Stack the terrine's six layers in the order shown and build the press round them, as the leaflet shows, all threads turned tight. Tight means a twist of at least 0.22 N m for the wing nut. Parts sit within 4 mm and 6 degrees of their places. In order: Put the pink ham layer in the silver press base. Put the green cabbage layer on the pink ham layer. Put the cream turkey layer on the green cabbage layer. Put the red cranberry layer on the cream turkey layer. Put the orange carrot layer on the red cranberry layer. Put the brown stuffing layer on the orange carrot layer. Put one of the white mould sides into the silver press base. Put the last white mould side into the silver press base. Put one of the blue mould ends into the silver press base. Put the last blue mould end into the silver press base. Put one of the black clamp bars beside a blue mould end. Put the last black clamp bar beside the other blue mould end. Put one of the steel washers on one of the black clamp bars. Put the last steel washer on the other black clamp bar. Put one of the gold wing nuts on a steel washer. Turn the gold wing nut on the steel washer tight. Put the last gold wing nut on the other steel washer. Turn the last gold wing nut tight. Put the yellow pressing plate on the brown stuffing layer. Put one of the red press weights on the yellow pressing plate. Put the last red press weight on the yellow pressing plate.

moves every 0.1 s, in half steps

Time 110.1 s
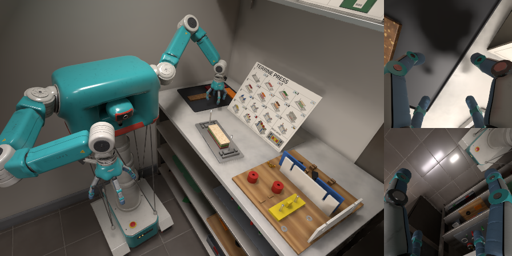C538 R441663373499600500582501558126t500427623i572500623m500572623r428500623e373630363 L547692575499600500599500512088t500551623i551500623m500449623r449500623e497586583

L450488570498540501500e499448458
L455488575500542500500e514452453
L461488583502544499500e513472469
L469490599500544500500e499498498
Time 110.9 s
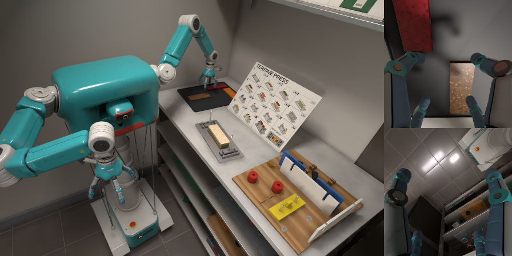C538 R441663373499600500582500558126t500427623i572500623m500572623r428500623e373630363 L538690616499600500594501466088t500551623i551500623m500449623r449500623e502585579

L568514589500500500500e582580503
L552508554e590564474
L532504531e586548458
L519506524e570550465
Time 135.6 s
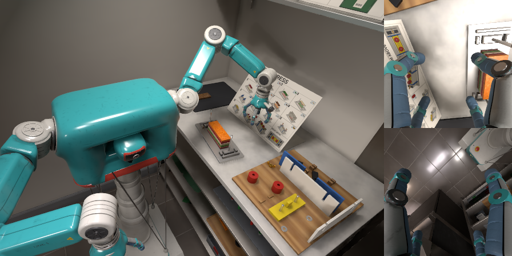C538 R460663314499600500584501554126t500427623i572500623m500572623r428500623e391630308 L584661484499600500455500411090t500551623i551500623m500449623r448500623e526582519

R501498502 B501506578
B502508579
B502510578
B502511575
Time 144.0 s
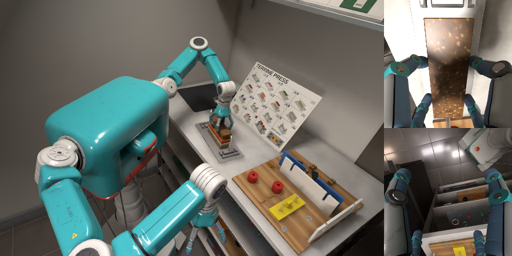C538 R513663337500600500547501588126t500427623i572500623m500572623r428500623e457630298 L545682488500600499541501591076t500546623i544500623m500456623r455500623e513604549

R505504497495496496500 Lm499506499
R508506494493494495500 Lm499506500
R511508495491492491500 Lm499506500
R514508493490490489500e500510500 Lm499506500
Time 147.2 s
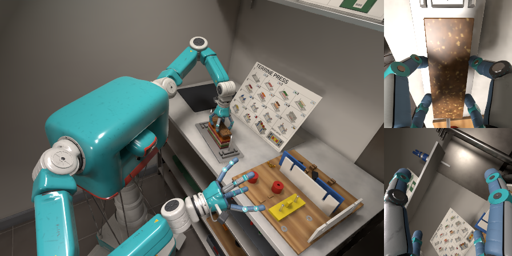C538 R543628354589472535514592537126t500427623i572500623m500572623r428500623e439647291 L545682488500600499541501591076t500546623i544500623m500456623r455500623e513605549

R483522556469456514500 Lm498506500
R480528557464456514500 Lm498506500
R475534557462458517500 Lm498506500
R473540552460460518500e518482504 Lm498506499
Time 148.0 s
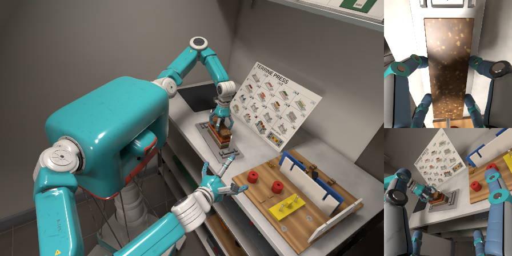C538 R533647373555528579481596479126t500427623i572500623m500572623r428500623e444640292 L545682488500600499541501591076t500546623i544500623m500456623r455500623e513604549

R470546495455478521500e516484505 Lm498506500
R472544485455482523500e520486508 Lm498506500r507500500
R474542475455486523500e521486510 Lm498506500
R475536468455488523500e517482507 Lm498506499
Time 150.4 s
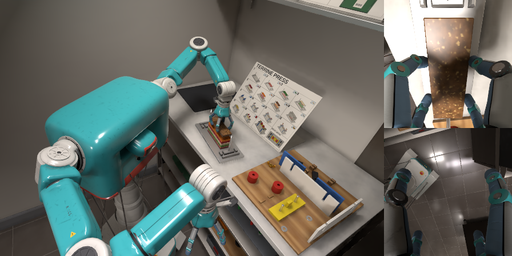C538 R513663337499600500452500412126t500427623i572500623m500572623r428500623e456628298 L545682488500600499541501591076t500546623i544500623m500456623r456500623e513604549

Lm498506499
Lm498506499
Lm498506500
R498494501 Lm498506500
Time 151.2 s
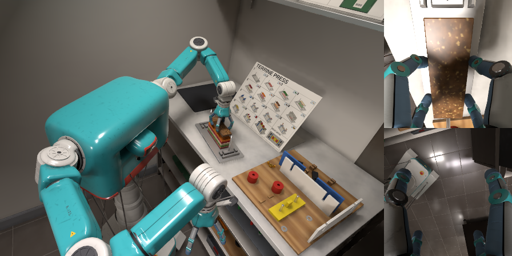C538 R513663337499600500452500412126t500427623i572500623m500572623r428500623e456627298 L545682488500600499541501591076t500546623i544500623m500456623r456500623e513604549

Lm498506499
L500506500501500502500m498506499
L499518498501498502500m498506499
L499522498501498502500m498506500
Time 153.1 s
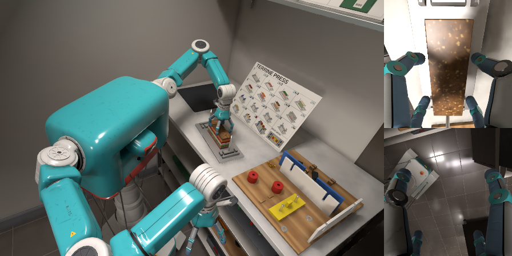C538 R513663337499600500452500412126t500427623i572500623m500572623r428500623e456627298 L546685488499600500540501592089t500551623i551500623m500449623r449500623e515608549

L499444521
L500432545
L499422564e419410494
L499418572
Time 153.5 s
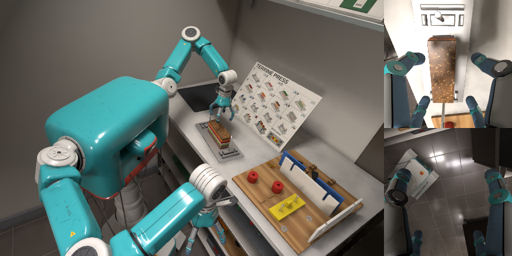C538 R513663337499600500452500412126t500427623i572500623m500572623r428500623e456627298 L546670498499600500540501592089t500551623i551500623m500449623r449500623e503593548

L500424570500502500500
L500438563
L501470542
L500498522
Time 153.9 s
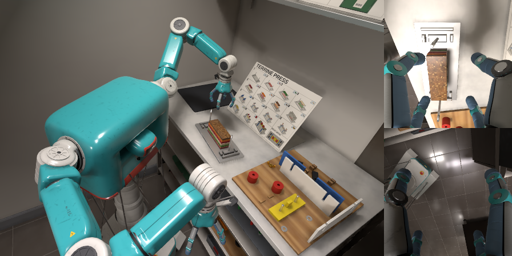C538 R513663337500600500452500412126t500427623i572500623m500572623r428500623e456627298 L546660509499600499541501591089t500551623i551500623m500449623r449500623e489583547

L500506509
hold
hold
L498498501
B500500504
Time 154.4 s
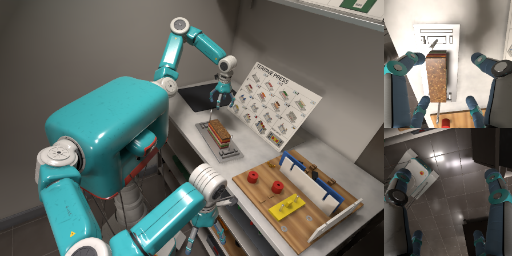C538 R513663337500600500452500412126t500427623i572500623m500572623r428500623e456627298 L546661510499600500540501591089t500551623i551500623m500449623r449500623e489583547

B501500512
B502500523
L496498502 B503501534
R499496503 L497498504 B504502542
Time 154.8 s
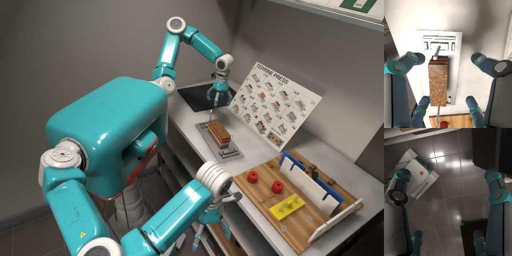C538 R518663341500600500457500410126t500427623i572500623m500572623r428500623e464627298 L541661515499600500535501594089t500551623i551500623m500449623r449500623e482583549

R501498502 B505503549
B506504556
R501498502 L498498501500498500500 B507505562
L498498501 B507507565
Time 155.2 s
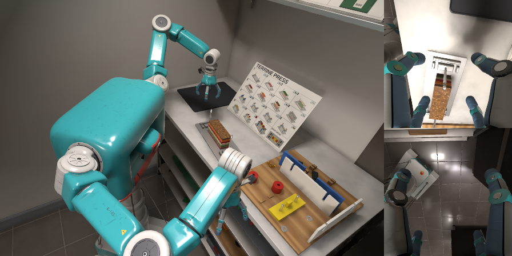C538 R532663352500600500471500404126t500427623i572500623m500572623r428500623e488627304 L529661529499600500521501598089t500551623i551500623m500449623r449500623e462583553

R501498502 B507509567
B507511568
B508513570
B508516570
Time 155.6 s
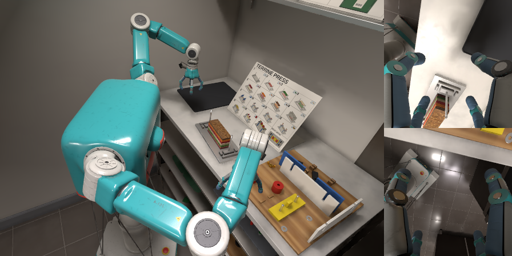C538 R551663377500600500497500400126t500427623i572500623m500572623r428500623e518627317 L503661546499600499494501600089t500551623i551500623m500449623r449500623e435583553

B508518567
B508520562
L500498500 B508522557
B507525554
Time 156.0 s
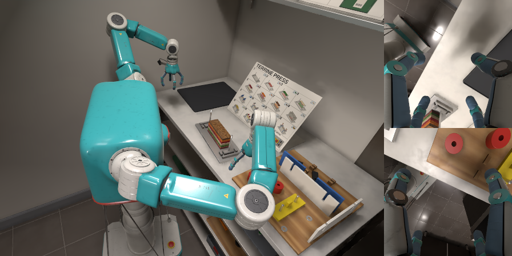C538 R564663404500600500521500402126t500427623i572500623m500572623r428500623e547627338 L476661557499600499470501595089t500551623i551500623m500449623r449500623e409583546

B505526550
B504529544
B504531536
B503533530
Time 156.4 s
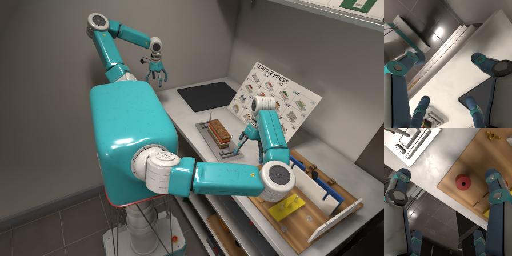C538 R570662427500600500539500408126t500427623i572500623m500572623r428500623e565627358 L454661560500600499453501588089t500551623i551500623m500449623r449500623e390583537

L501498502 B501534523
R499498498 L500498500 B499535513
R498498496502500499500 B498537508
B497537509
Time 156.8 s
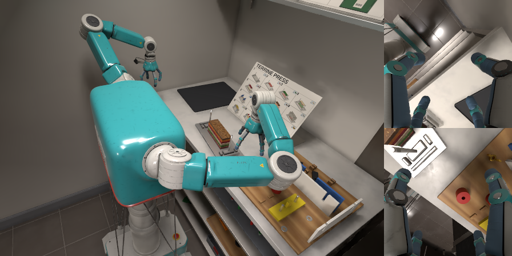C538 R572663436500600500546500411126t500427623i572500623m500572623r428500623e572627366 L447661561500600499447501585089t500551623i551500623m500449623r449500623e385583533

L497496499 B497537508
B497537516
B496537529
L496498500 B496538534
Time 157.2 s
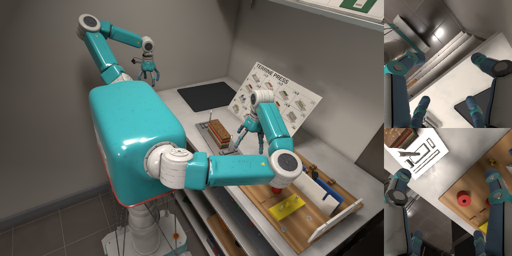C538 R571663438500600500548500412126t500427623i572500623m500572623r428500623e573628369 L444661560499600499444500583089t500551623i551500623m500449623r449500623e382583531

B498539528
L497498499 B498540517
B496541511
B492540527
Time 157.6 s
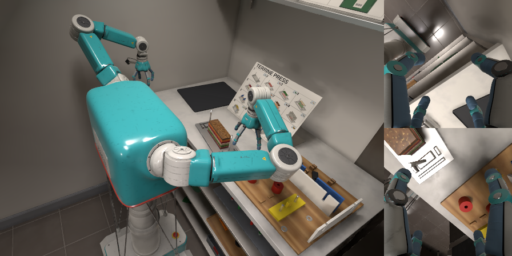C538 R570663443500600500551500414126t500427623i572500623m500572623r428500623e574628373 L438662559500600499441501581089t500551623i551500623m500449623r449500623e377583528

R494494496 B489539555
R492494502 B487539574
L498498501 B486539587
L500498500 B484539597
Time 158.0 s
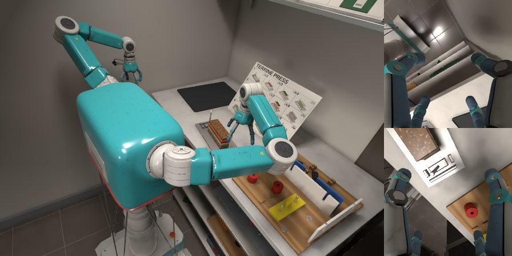C538 R562663452500600500561500421126t500427623i572500623m500572623r428500623e574628384 L418661553500600499433501574089t500551623i551500623m500449623r449500623e361583515

R500498500500498500500 B484540603
R497496499 L496498497 B484542603
B485543604
B486544605
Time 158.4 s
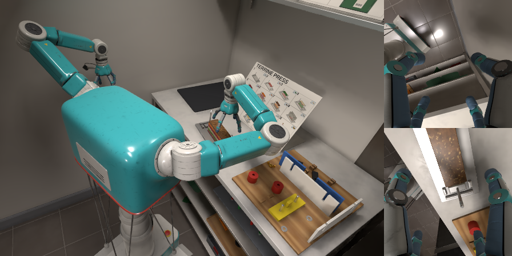C538 R549663467500600500575500434126t500427623i572500623m500572623r428500623e575627406 L389661539500600499420501560089t500551623i551500623m500449623r449500623e338583487

B488546601
B489547594
L501498502 B491548586
B494549575
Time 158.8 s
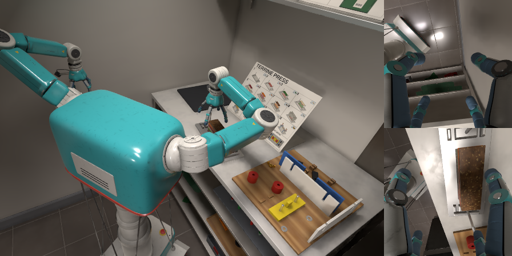C538 R532663484500600500588500452126t500427623i572500623m500572623r428500623e571627426 L360661518500600499409501541089t500551623i551500623m500449623r449500623e324583461

B496551562
L501498502 B499552541
R504498498500502500500 L504498503
hold
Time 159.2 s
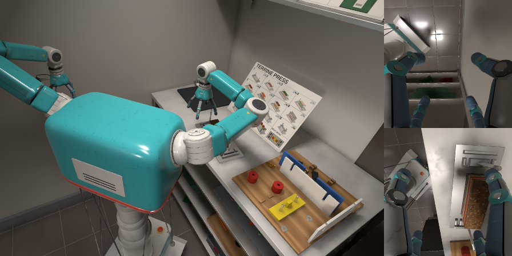C538 R521662495500600500594500465126t500427623i572500623m500572623r428500623e568627445 L345661505500600499404500527089t500551623i551500623m500449623r449500623e317583443

hold
R503498496 L504496500500502500500
hold
L496498497
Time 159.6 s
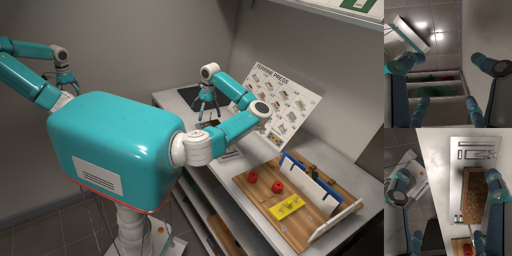C538 R526663491500600500591500460126t500427623i572500623m500572623r428500623e569627437 L351661511500600499406501533089t500551623i551500623m500449623r449500623e319583451

hold
hold
hold
hold
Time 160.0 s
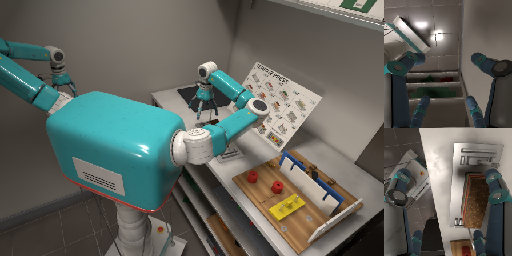C538 R523663494500600500593500462126t500427623i572500623m500572623r428500623e569627441 L348661508500600499405501530089t500551623i551500623m500449623r449500623e318583447

R510486488t500506500i494500500m500494500r506500500e510480488 B500500500
R525478478500502500500t500512500i488500500m500488500r512500500e522462473
R548484458500518500500t500511500i489500500m500489500r511500500e541458443
R576496434500536500500t500509499i490500499m500490499r510500499e558472412
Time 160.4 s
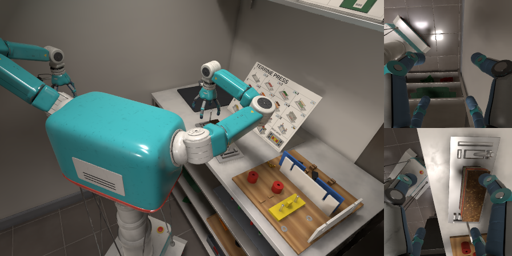C538 R528660489500600500591500458110t500438623i562500624m500562624r438500624e574621435 L347661507500600499405501530089t500551623i551500623m500449623r449500623e318583446

R593506423500540500500t500506500i490500500m500490500r510500500e559484396 L502496499
R600512418500540500500t500505500i489500500m500489500r511500500
R598508419500540500500t500505500i488500500m500488500r512500500
R597508417500540500500t500506500i489500500m500489500r511500500 L498498496
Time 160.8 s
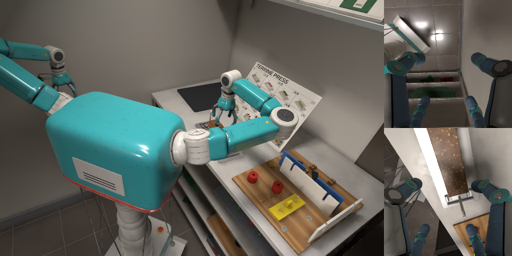C538 R549662472500600500574500432091t500445623i550500623m500550623r450500623e585619410 L348661508500600499405501530089t500551623i551500623m500449623r449500623e318583447

R600510418500538500500t500508500i489500500m500489500r511500500
R600510418498538501500t500508500i488500500m500488500r512500500
R600510418498538501500t500509500i488500500m500488500r512500500
R600510418500540500500t500508500i488500500m500488500r512500500
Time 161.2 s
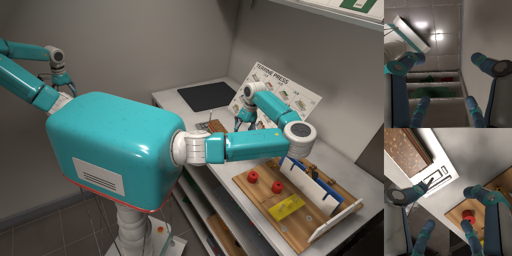C538 R571665454500600500551500414068t500455623i537500624m500537624r463500624e588613384 L348661508500600499405501530089t500551623i551500623m500449623r449500623e318583447

R600510418500540500500t500511500i487500500m500487500r513500500
R601510420500538500500t500512500i488500500m500488500r512500500
R601510420500538500500t500512500i494500500m500494500r506500500
R600510418499540498500t500513500i496500500m500496500r504500500
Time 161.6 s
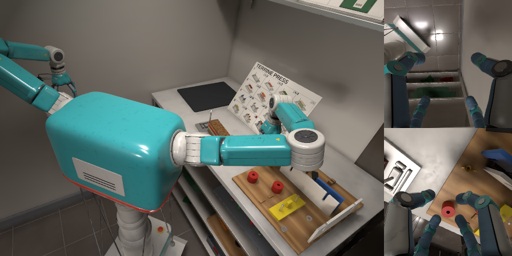C538 R593667437499600501524501403042t500468623i524500624m500524624r476500624e582605366 L348661508500600499405501530089t500551623i551500623m500449623r449500623e318583447

R600510418499540498500t500503499i494500498m500494498r506500498
R600510418500538500500t500509496i483500493m500483493r517500493
R600510418500538500500t500502499i497500499m500497499r503500499
R599512421500540500500t500509498i492500497m500492497r508500497
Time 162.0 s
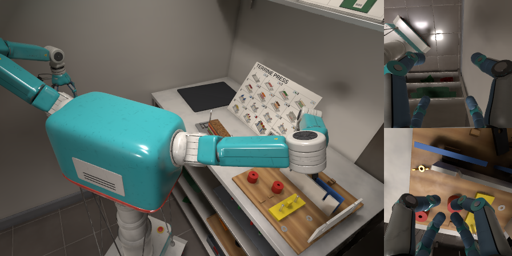C538 R615670419500600500494500400022t500477621i513500620m500513620r487500620e578600359 L348661508500600499405501530089t500551623i551500623m500449623r449500623e318583447

R591512427500538500500t500499502i508500503m500508503r492500503
R577514436497534499500t500499501i502500501m500502501r498500501
R552520456497520499500t500498502i508500503m500508503r492500503
R527524477
